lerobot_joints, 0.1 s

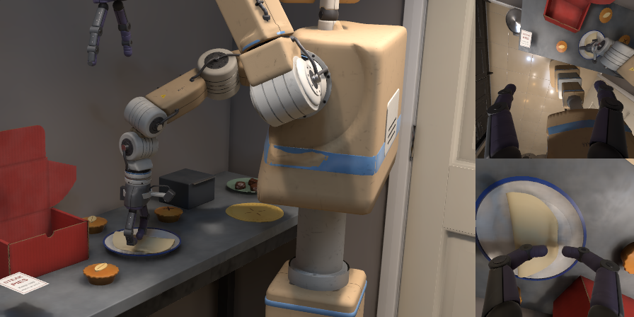R joints 82 -15 -127 43 -58 17 60, 446 -61 26, 2 0 -100, -10 100 0, 20, tips 0 -19 129, 0 18 129. L joints 154 -9 -146 65 -74 82 -129, 399 155 493, 1 0 -100, 0 -100 0, 126, tips 0 75 146, 0 -74 147. Torso joints 609. Base. Camera -261 1464 681, 28 -92 -26, -95 -30 3
{"right_j1.pos": 82.2, "right_j2.pos": -14.5, "right_j3.pos": -126.6, "right_j4.pos": 43.4, "right_j5.pos": -58.5, "right_j6.pos": 17.3, "right_j7.pos": 60.2, "right_grip.pos": 16, "right_thumb_x.pos": 0.0, "right_thumb_y.pos": -18.7, "right_thumb_z.pos": 128.7, "right_index_x.pos": 0.0, "right_index_y.pos": 18.2, "right_index_z.pos": 128.9, "left_j1.pos": 153.7, "left_j2.pos": -8.9, "left_j3.pos": -146.1, "left_j4.pos": 64.8, "left_j5.pos": -73.5, "left_j6.pos": 81.5, "left_j7.pos": -129.3, "left_grip.pos": 100, "left_thumb_x.pos": 0.0, "left_thumb_y.pos": 74.5, "left_thumb_z.pos": 146.0, "left_index_x.pos": 0.0, "left_index_y.pos": -74.1, "left_index_z.pos": 146.5, "t1.pos": 609.3, "forward.pos": 0.0, "left.pos": 0.0, "turn_left.pos": 0.0}

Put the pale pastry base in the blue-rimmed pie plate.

{"right_j1.pos": 80.2, "right_j2.pos": -15.7, "right_j3.pos": -128.3, "right_j4.pos": 40.0, "right_j5.pos": -57.3, "right_j6.pos": 18.0, "right_j7.pos": 59.3, "right_grip.pos": 15, "right_thumb_x.pos": 0.0, "right_thumb_y.pos": -19.2, "right_thumb_z.pos": 130.5, "right_index_x.pos": 0.0, "right_index_y.pos": 16.2, "right_index_z.pos": 128.9, "left_j1.pos": 153.7, "left_j2.pos": -8.9, "left_j3.pos": -146.1, "left_j4.pos": 64.8, "left_j5.pos": -73.5, "left_j6.pos": 81.5, "left_j7.pos": -129.3, "left_grip.pos": 100, "left_thumb_x.pos": 0.0, "left_thumb_y.pos": 74.5, "left_thumb_z.pos": 146.0, "left_index_x.pos": 0.0, "left_index_y.pos": -74.1, "left_index_z.pos": 146.5, "t1.pos": 609.4, "forward.pos": 0.3, "left.pos": 0.1, "turn_left.pos": 0.0}
